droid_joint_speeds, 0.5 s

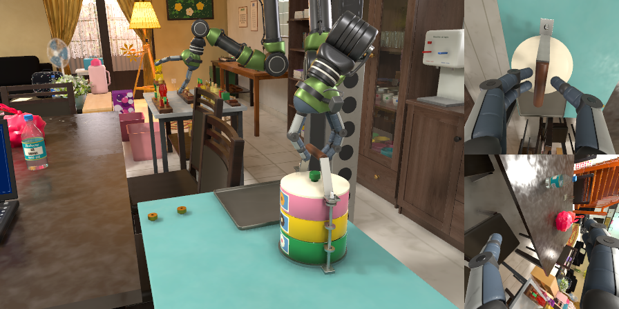R joints 12 -13 135 0 -109 0, 475 -304 1087, 79 -17 -59, 58 -12 80, 126, tips 0 -75 146, 12 74 147, -12 74 147. L joints 70 22 91 37 -98 115, 317 693 1033, -4 1 -100, 100 -8 -4, 28, tips 0 23 145, 12 -22 147, -12 -23 146. Torso joints 757. Base. Camera 696 1388 1288, -26 -91 -31, -96 28 -3

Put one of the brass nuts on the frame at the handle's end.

[0.00, 0.00, 0.00, 0.00, 0.00, 0.00, 0.00, 0.000, 0.000, 0.000, 0.000, 0.000, 0.000, 0.000, 0.000, 0.000, -0.03, 0.04, 0.15, 0.01, -0.13, 0.13, 0.72, 0.000, 0.007, 0.000, 0.000, -0.008, 0.000, 0.000, -0.006, 0.001, 0.000, 0.000, 0.000, 0.000]
